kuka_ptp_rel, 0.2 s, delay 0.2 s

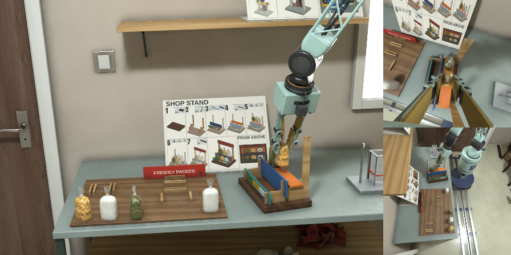R joints 77 13 130 -24 19 47, 130 -618 181, -5 -35 -93, -98 20 -2, 32. Torso joints 16. Base. Camera 1064 609 743, -41 -86 -31, -90 44 -3

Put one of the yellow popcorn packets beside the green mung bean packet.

PTP_REL {A1 -0.15, A2 0.38, A3 0.32, A4 -1.69, A5 -0.52, A6 1.76}
GRIP(31.7)
